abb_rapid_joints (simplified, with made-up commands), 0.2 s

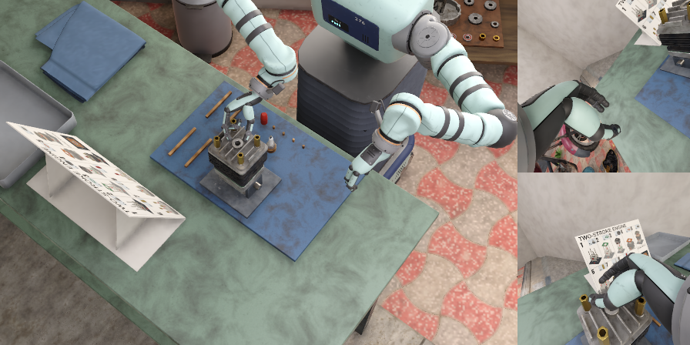R joints 133 39 -101 98 -146 91 -39, 618 8 273, 63 44 -64, 58 -82 0, 14, tips 13 21 105, 13 58 105, 6 37 62. L joints 78 82 -30 105 117 -106 65, 538 305 286, 0 1 -100, -98 17 0, 34, tips 13 -16 104, 17 -63 105, 4 -63 105. Torso joints 179. Base. Camera 1277 623 1719, -37 -31 -87, -62 79 -2
T_ROB_R: MoveAbsJ [132.7,39.2,-101.2,98.2,-146.0,90.7,-39.4], v10, fine, tool0;
T_ROB_R: g_MoveTo 13.8;
T_ROB_R: Set_thumb [13.2,21.0,104.8];
T_ROB_R: Set_index [12.9,57.8,105.4];
T_ROB_R: Set_middle [5.6,37.1,61.8];
T_ROB_L: MoveAbsJ [78.0,82.2,-29.7,104.7,116.7,-105.7,64.7], v10, fine, tool0;
T_ROB_L: g_MoveTo 34.2;
T_ROB_L: Set_thumb [12.9,-16.0,104.0];
T_ROB_L: Set_index [17.5,-63.0,105.4];
T_ROB_L: Set_middle [3.6,-62.6,105.1];
Set_torso [179.2];
Set_base [0.0,0.0,0.0];

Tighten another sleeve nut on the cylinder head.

T_ROB_R: MoveAbsJ [130.4,46.8,-99.4,105.0,-147.2,82.4,-41.4], v200, fine, tool0;
T_ROB_R: g_MoveTo 13.7;
T_ROB_R: Set_thumb [13.1,21.1,104.8];
T_ROB_R: Set_index [12.8,58.5,105.9];
T_ROB_R: Set_middle [5.5,37.2,62.0];
T_ROB_L: g_MoveTo 34.1;
T_ROB_L: Set_thumb [12.8,-15.7,104.0];
T_ROB_L: Set_index [17.4,-63.0,105.0];
T_ROB_L: Set_middle [3.6,-61.8,105.1];
Set_base [0.0,0.1,0.0];
